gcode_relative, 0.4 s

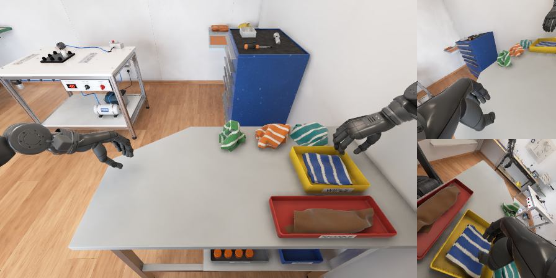R 517 -460 136, 5 -7 -100, 8 99 -7, 30, tips 15 24 124, 21 69 125, 4 69 126, -13 70 121, -28 72 109. L 474 260 143, -4 -38 -92, -89 43 -14, 28, tips 15 -25 124, 21 -69 125, 4 -69 125, -13 -69 122, -27 -71 109. Base. Head 0 40. Camera 103 0 573, 73 0 -68, 0 -100 0

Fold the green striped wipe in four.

T1 G91 G1 X-5.3 Y25.9 Z17.9 A1.1 B5.4 C-6.3 S35.5
T2 G91 G1 X33.8 Y-50.3 Z6.9 A2.7 B-2.9 C1.4 S66.2
T2 M100 (thumb) -0.1 13.3 0.1
T2 M100 (index) 0.0 -12.7 0.1
T2 M100 (middle) 0.0 -12.7 0.0
T2 M100 (ring) 0.0 -13.1 0.1
T2 M100 (little) -0.1 -13.2 0.2
